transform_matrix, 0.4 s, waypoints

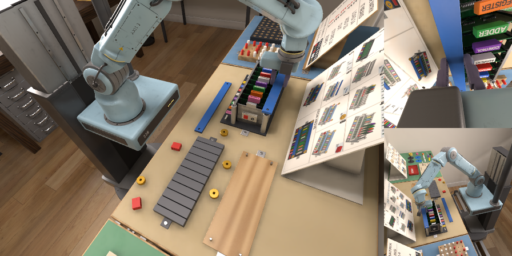R 591 213 111, 0 0 -100, -100 1 0, 27. Base. Camera 632 -383 567, -37 53 -76, 88 46 -11
matrix: -0.010 -1.000 0.001 0.591 -1.000 0.010 -0.003 0.213 0.003 -0.001 -1.000 0.111; gripper: 0.027
base: 0.000 0.000 0.000

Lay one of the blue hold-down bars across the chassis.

matrix: -0.010 -1.000 0.000 0.590 -1.000 0.010 -0.003 0.212 0.003 0.000 -1.000 0.103; gripper: 0.000
base: 0.000 0.001 0.000
